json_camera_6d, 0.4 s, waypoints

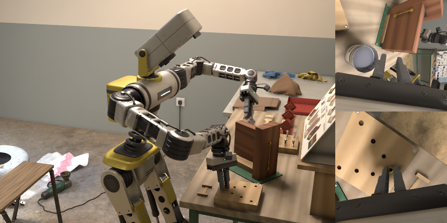R 219 286 1592, 12 99 9, -89 15 -42, 12. L 381 4 1961, -16 85 -50, -57 -49 -66, 24. Base. Camera 1667, 0 -94 -33
{"right": {"position": [0.219, 0.286, 1.592], "rotation": [0.430, 0.027, -0.902, -0.894, 0.148, -0.422], "gripper": 0.012}, "left": {"position": [0.381, 0.004, 1.961], "rotation": [0.803, -0.175, -0.570, -0.573, -0.491, -0.656], "gripper": 0.024}, "base": [0.000, 0.000, 0.000]}

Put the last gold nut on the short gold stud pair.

{"right": {"position": [0.209, 0.231, 1.602], "rotation": [0.453, -0.011, -0.891, -0.839, 0.333, -0.431], "gripper": 0.008}, "left": {"position": [0.381, 0.004, 1.961], "rotation": [0.803, -0.176, -0.570, -0.573, -0.491, -0.656], "gripper": 0.024}, "base": [0.000, 0.000, 0.000]}
